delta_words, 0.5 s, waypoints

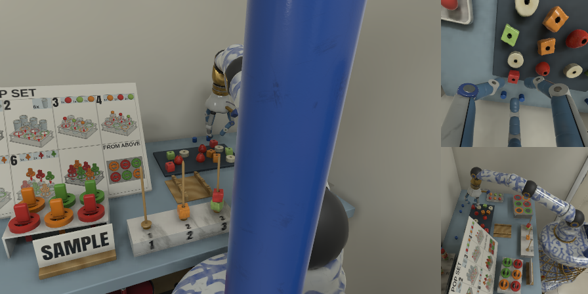R -3 366 990, -10 98 15, -99 -8 -12, 39, tips 0 -28 147, 24 14 146, -24 14 146. Base. Camera 438, 2 40 92, 100 -5 0

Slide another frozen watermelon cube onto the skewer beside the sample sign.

R down 38 away 5 tipaway 1 close 1t500500500i500500500m500500500
